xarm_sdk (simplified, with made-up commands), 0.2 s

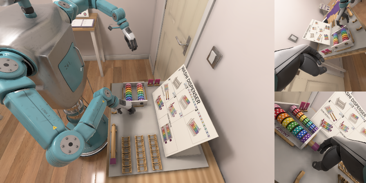R 414 -128 46, 0 0 -100, 99 12 0, 40, tips 15 19 124, 24 75 125, 7 74 125. L 430 293 215, 17 2 -99, -66 75 -9, 16, tips 16 -31 124, 23 -62 125, 6 -62 125. Base. Camera 470 -543 760, 1 63 -78, 100 2 4
right.set_servo_cartesian([413.8, -128.1, 45.6, 179.9, -0.1, 97.0])
right.set_gripper_position(355)
right.move_thumb(15.1, 19.3, 123.9)
right.move_index(24.1, 74.9, 125.1)
right.move_middle(6.7, 74.1, 125.1)
left.set_servo_cartesian([430.3, 293.2, 215.4, -174.5, 8.2, -137.8])
left.set_gripper_position(144)
left.move_thumb(15.5, -31.0, 124.4)
left.move_index(23.5, -62.3, 125.0)
left.move_middle(6.0, -62.3, 125.4)
base.move(0.0, 0.0, 0.0)

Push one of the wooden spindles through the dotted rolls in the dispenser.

right.set_servo_cartesian([413.2, -122.1, 45.6, 179.9, 0.0, 96.9])
right.set_gripper_position(357)
right.move_thumb(15.2, 19.3, 123.9)
right.move_index(24.2, 75.0, 125.0)
right.move_middle(6.7, 74.2, 125.1)
left.set_servo_cartesian([430.4, 293.6, 215.1, -174.5, 8.2, -137.8])
left.set_gripper_position(145)
left.move_thumb(15.4, -31.3, 124.4)
left.move_index(24.0, -62.7, 124.8)
left.move_middle(6.0, -62.5, 125.5)
base.move(0.1, 0.0, 0.0)
